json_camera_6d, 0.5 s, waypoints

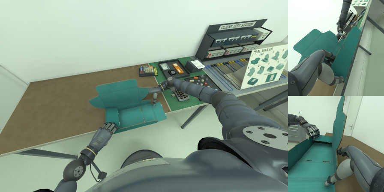R 19 44 695, -39 86 34, -91 -31 -27, 96, tips 18 -12 123, 21 97 126, 4 107 125, -13 107 122, -28 104 103. L -183 207 562, 7 0 100, -54 84 3, 53, tips 15 -11 125, 21 -79 126, 4 -80 126, -12 -76 123, -28 -77 111. Base. Head -15 54. Camera 1427, 0 -59 -81
{"right": {"position": [0.019, 0.044, 0.695], "rotation": [0.123, 0.412, -0.903, -0.911, -0.314, -0.267], "gripper": 0.096, "thumb": [0.018, -0.012, 0.123], "index": [0.021, 0.097, 0.126], "middle": [0.004, 0.107, 0.125], "ring": [-0.013, 0.107, 0.122], "little": [-0.028, 0.104, 0.103]}, "left": {"position": [-0.183, 0.207, 0.562], "rotation": [0.838, 0.542, -0.057, -0.542, 0.840, 0.033], "gripper": 0.053, "thumb": [0.015, -0.011, 0.125], "index": [0.021, -0.079, 0.126], "middle": [0.004, -0.080, 0.126], "ring": [-0.012, -0.076, 0.123], "little": [-0.028, -0.077, 0.111]}, "base": [0.000, 0.000, 0.000], "head": [-0.261, 0.943]}

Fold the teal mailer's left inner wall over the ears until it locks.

{"right": {"position": [0.020, 0.052, 0.705], "rotation": [0.155, 0.431, -0.889, -0.898, -0.314, -0.308], "gripper": 0.095, "thumb": [-0.008, -0.012, 0.118], "index": [0.022, 0.094, 0.127], "middle": [0.004, 0.106, 0.125], "ring": [-0.013, 0.106, 0.122], "little": [-0.028, 0.105, 0.102]}, "left": {"position": [-0.201, 0.202, 0.565], "rotation": [0.576, 0.740, -0.348, -0.782, 0.623, 0.030], "gripper": 0.080, "thumb": [0.015, -0.002, 0.125], "index": [0.021, -0.097, 0.124], "middle": [0.004, -0.095, 0.125], "ring": [-0.012, -0.093, 0.121], "little": [-0.028, -0.094, 0.107]}, "base": [0.000, 0.000, 0.000], "head": [-0.260, 0.943]}
